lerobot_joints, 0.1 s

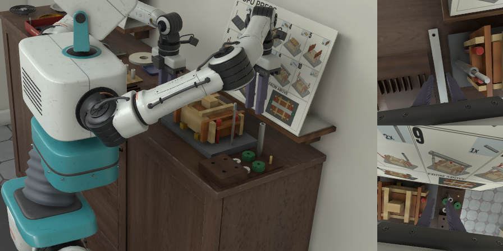R joints 124 29 -110 79 -62 93 -139, 512 -168 149, 2 1 -100, 10 -100 -1, 33. L joints 111 40 -100 113 -74 87 -104, 401 150 46, 0 0 -100, 9 -100 0, 38. Torso joints 355. Base. Camera -438 -1458 913, 44 77 -46, 88 -48 5
{"right_j1.pos": 123.5, "right_j2.pos": 28.5, "right_j3.pos": -109.6, "right_j4.pos": 78.9, "right_j5.pos": -61.6, "right_j6.pos": 92.7, "right_j7.pos": -139.4, "right_grip.pos": 26, "left_j1.pos": 110.9, "left_j2.pos": 40.4, "left_j3.pos": -100.4, "left_j4.pos": 113.0, "left_j5.pos": -74.2, "left_j6.pos": 86.9, "left_j7.pos": -103.9, "left_grip.pos": 30, "t1.pos": 355.2, "forward.pos": 0.0, "left.pos": 0.0, "turn_left.pos": 0.0}

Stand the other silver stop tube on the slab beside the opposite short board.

{"right_j1.pos": 123.1, "right_j2.pos": 30.9, "right_j3.pos": -111.6, "right_j4.pos": 77.3, "right_j5.pos": -62.1, "right_j6.pos": 93.0, "right_j7.pos": -143.4, "right_grip.pos": 26, "left_j1.pos": 110.8, "left_j2.pos": 40.5, "left_j3.pos": -100.5, "left_j4.pos": 113.1, "left_j5.pos": -74.4, "left_j6.pos": 86.8, "left_j7.pos": -103.8, "left_grip.pos": 30, "t1.pos": 356.2, "forward.pos": -0.2, "left.pos": 0.1, "turn_left.pos": 0.0}
